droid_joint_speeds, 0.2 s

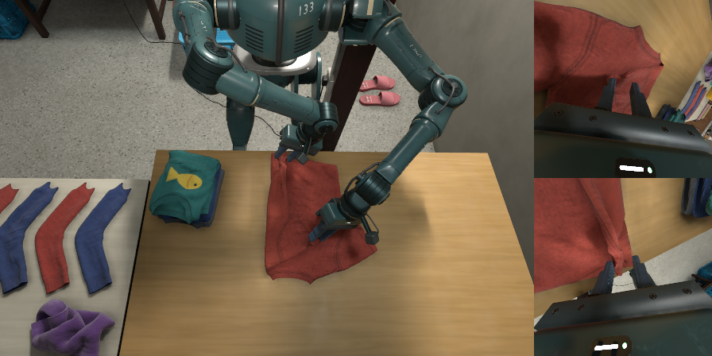R joints 106 -11 -118 90 -71 84 -86, 353 24 48, 0 -42 -91, -5 -91 42, 33. L joints 80 36 -89 80 -87 51 -125, 599 106 54, 30 -47 -83, 17 -83 53, 26. Torso joints 334. Base. Camera 817 -41 859, -43 2 -90, 0 100 2

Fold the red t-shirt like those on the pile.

[0.09, 0.03, 0.12, 0.01, 0.06, 0.07, -0.02, 0.70, 0.12, 0.03, 0.00, 0.05, -0.02, 0.13, 0.11, 0.76, 0.000, 0.000, 0.000, 0.00]
